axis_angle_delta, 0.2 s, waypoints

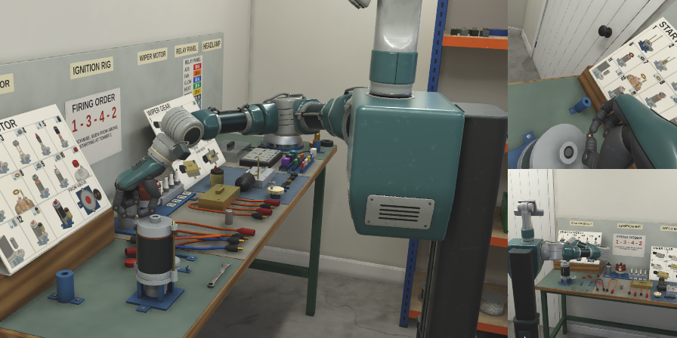R 547 -156 178, 0 0 -100, 91 41 0, 1, tips 17 33 107, 19 54 108, 7 44 63, -10 42 56, -22 42 51. Base. Camera 158 1017 656, 11 -95 -28, -99 -13 4

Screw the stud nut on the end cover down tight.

position: 0.1 0.2 -0.1; rotation: -0.02 0.03 1.00 14.5; gripper: 0.4; thumb: 0.0 -0.3 0.0; index: 0.0 0.2 0.0; middle: 0.0 0.0 0.0; ring: 0.0 0.1 0.0; little: 0.1 -0.1 0.2
base: 0.0 0.0 0.0
